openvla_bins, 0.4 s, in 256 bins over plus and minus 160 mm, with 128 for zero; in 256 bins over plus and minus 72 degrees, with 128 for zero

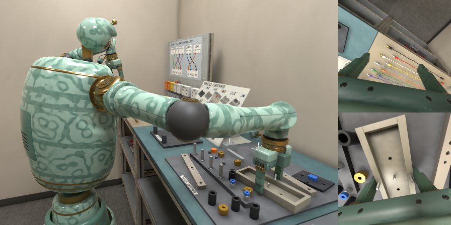R 298 216 639, -1 97 24, 85 -12 50, 76. L -305 -190 1260, 16 92 36, -65 -18 74, 110. Base. Camera 388, 0 -97 -24

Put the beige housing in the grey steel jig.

120 93 134 128 128 128 152 128 128 128 128 128 128 255 128 128 128
